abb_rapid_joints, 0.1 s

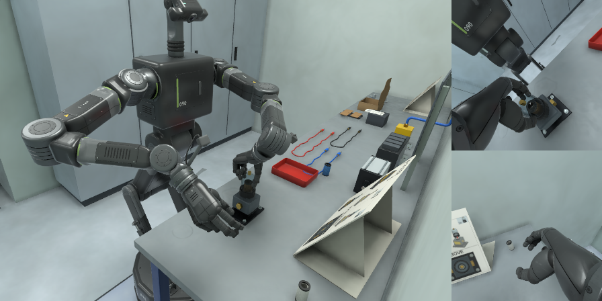R joints 51 72 -58 112 -140 42 -74, 536 -307 1050, 42 59 -69, 81 -59 -1, 48, tips 15 15 124, 24 78 125, 6 78 125, -10 40 66, -22 39 60. L joints 85 -13 -93 42 113 -112 -134, 417 -68 1001, 1 1 -100, 97 -23 0, 44, tips 14 -17 125, 24 -77 126, 6 -76 125, -10 -41 65, -22 -39 59. Torso joints 376. Base. Camera 844 -752 1516, -55 70 -46, 77 64 6
T_ROB_R: MoveAbsJ [50.5,71.9,-58.3,111.5,-139.8,41.6,-73.8], vmax, fine, tool0;
T_ROB_R: g_MoveTo 47.7;
T_ROB_R: Set_thumb [15.1,15.5,124.2];
T_ROB_R: Set_index [23.6,78.2,125.4];
T_ROB_R: Set_middle [6.0,78.2,125.2];
T_ROB_R: Set_ring [-9.9,40.4,65.8];
T_ROB_R: Set_little [-21.6,39.4,59.6];
T_ROB_L: MoveAbsJ [84.7,-12.7,-93.4,42.2,113.3,-111.7,-134.2], vmax, fine, tool0;
T_ROB_L: g_MoveTo 44.4;
T_ROB_L: Set_thumb [14.0,-17.2,124.5];
T_ROB_L: Set_index [24.4,-77.1,125.9];
T_ROB_L: Set_middle [6.3,-76.2,125.3];
T_ROB_L: Set_ring [-9.8,-40.6,65.4];
T_ROB_L: Set_little [-21.5,-39.0,59.3];
Set_torso [375.5];
Set_base [0.0,0.0,0.0];

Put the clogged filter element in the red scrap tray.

T_ROB_R: MoveAbsJ [50.6,71.9,-58.3,111.7,-139.8,41.8,-73.7], vmax, fine, tool0;
T_ROB_R: Set_thumb [15.3,15.8,124.3];
T_ROB_R: Set_index [23.6,77.5,125.5];
T_ROB_R: Set_middle [5.9,78.0,125.3];
T_ROB_R: Set_ring [-10.0,40.7,65.9];
T_ROB_R: Set_little [-21.4,39.4,59.6];
T_ROB_L: MoveAbsJ [83.3,-2.7,-89.5,53.1,118.9,-98.4,-107.7], vmax, fine, tool0;
T_ROB_L: g_MoveTo 26.6;
T_ROB_L: Set_thumb [18.0,-51.2,114.5];
T_ROB_L: Set_index [22.4,-60.1,121.9];
T_ROB_L: Set_middle [5.3,-62.2,120.3];
T_ROB_L: Set_ring [-9.8,-40.6,63.1];
T_ROB_L: Set_little [-20.4,-38.8,56.7];
Set_base [0.1,0.0,0.0];
